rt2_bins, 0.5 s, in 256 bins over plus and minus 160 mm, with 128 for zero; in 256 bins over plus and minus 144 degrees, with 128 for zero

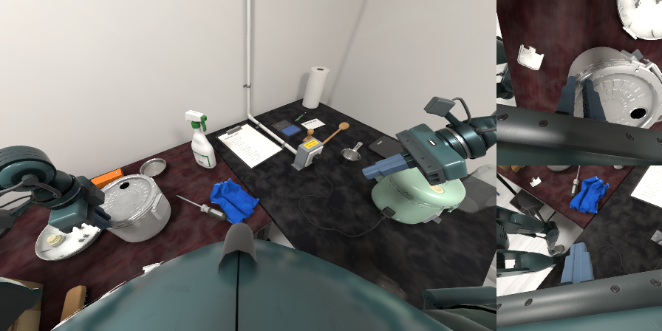R 336 -287 296, 11 70 -71, 99 -17 -1, 0. L 310 364 164, 1 1 -100, 90 44 1, 12. Base. Head -2 47. Camera 109 -3 579, 68 -3 -74, -4 -100 0

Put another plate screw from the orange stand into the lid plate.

0 128 128 128 128 128 128 248 128 128 128 128 128 128 242 128 128 128 128 128
